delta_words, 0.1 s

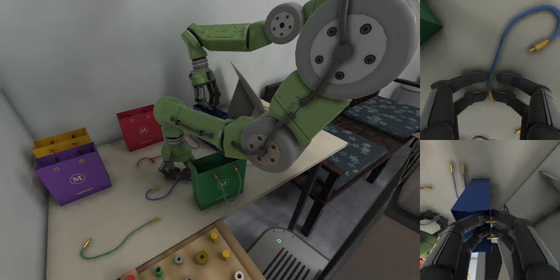R -7 367 726, 20 95 -24, 77 0 64, 0, tips 18 -5 146, 18 6 146, -18 7 146, -18 -6 147. L -111 512 488, 0 100 0, -99 0 12, 14, tips 18 17 130, 18 -13 130, -18 -13 130, -18 13 130. Base. Camera 509, -1 59 81, 100 2 0

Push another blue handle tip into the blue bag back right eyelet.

R down 1 tipaway 0t500518490i501473484m501481490r501518491 L right 1 down 2 tipaway 0 close 7t500496501i500504500m500504501r500496501 B500500500
